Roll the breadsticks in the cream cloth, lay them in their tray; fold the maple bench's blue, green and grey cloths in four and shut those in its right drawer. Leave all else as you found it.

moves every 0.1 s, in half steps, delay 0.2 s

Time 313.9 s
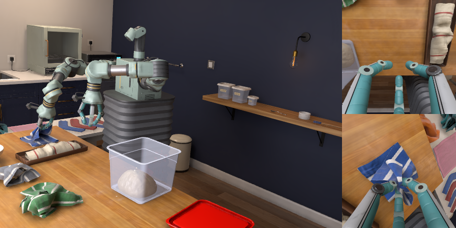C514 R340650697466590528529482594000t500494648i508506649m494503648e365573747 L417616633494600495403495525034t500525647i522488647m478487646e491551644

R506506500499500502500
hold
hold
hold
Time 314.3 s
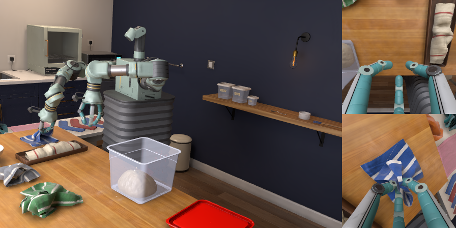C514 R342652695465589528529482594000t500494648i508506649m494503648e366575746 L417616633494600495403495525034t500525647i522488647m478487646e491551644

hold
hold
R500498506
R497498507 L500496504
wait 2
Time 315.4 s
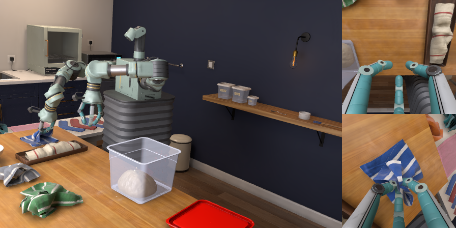C514 R341652696465589528529482594000t500494648i508506649m494503648e366575746 L417616634494600495403495525034t500525647i522488647m478487646e491551644

R506518513
R506522513499500497500
R504524510499500497500
R505524509496500499500
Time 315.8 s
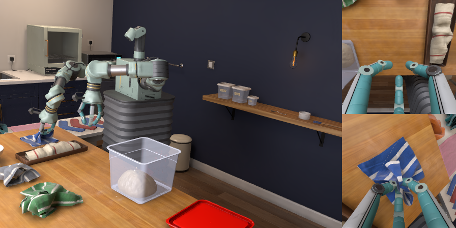C514 R342655697465590527529482594000t500494648i508506649m494503648e364576747 L417616634494600495403495525034t500525647i522488647m478487646e491551644

R507524505
R506522502496500500500
R506518500496498500500
R508512497496498500500
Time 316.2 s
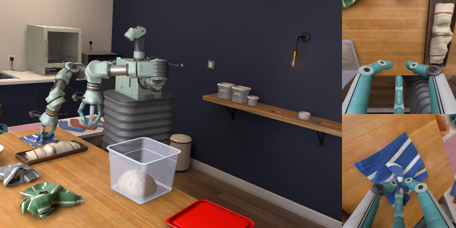C514 R343660697466590526529484594000t500494648i508506649m494503648e364579748 L417616634494600495403495525034t500525647i522488647m478487646e491551644

R507506494
R508502490496500499500
R510500487
R510498485496500500500
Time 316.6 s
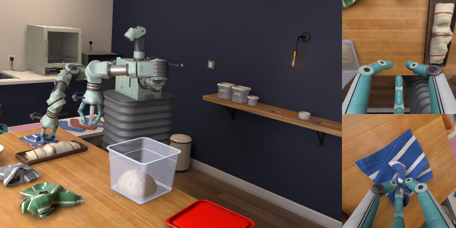C514 R344662696466591524528485595000t500494648i508506649m494503648e364581747 L417616634494600495403495525034t500525647i522488647m478487646e491551644

R510498485
R507498488
R506498491
R504498495
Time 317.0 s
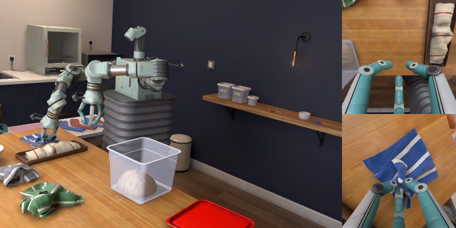C514 R345662693466591523528487595000t500494648i508506649m494503648e366582746 L417616634494600495403495525034t500525647i522488647m478487646e491551644

hold
hold
hold
hold
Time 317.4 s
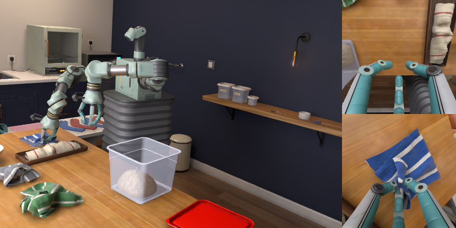C514 R345662692466591523528487595000t500494648i508506649m494503648e368582745 L417616634494600495403495525034t500525647i522488647m478487646e491551644

R503498503497500497500t500514492i481488488m517491489
R503498503495500496500t500509494i487491491m511494492
R504498501492500493500t500497498i499498496m499501497
R504498500490498492500t500499498i498497497m500501498
R507500498489498489500t500490499i506502498m492506499
R507500498487500489500t500494500i503501499m496504500
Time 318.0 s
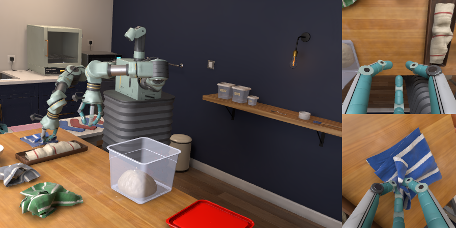C514 R346662691468593520528489595001t500492647i509506647m493503647e366582746 L417616634494600495403495525034t500525647i522488647m478487646e491551644

R507500498487500489500t500488500i509505500m490506500
R508500497486500486500t500496500i504502500m496502500
R507498498486500486500t500493500i507504500m493504500
R508498497484498485500
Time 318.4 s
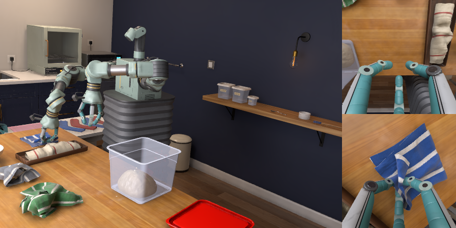C514 R347663690474596514527493596018t500482646i514508646m486508646e362582749 L417616634494600495403495525034t500525647i522488647m478487646e491551644

R504496495482498486500
R503496493479498487500t500498500m498501500
R498494488477498489500i501501500
R495494485474498490500
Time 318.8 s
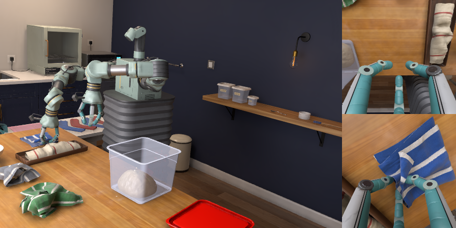C514 R348663689482598506525499597029t500477647i519511646m480511646e357583754 L417616634494600495403495525034t500525647i522488647m478487646e491551644

R493494480474498490500
R491494479473498492500
R493494474475498492500
R494494472478500496500
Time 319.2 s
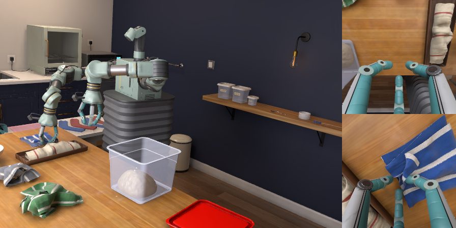C514 R347663685488599492525511596030t500477646i520512646m480512646e353585759 L417616634494600495403495525034t500525647i522488647m478487646e491551644

R494494467480500496500
R494496467482500497500
R494496465483498500500
R499494465485498500500
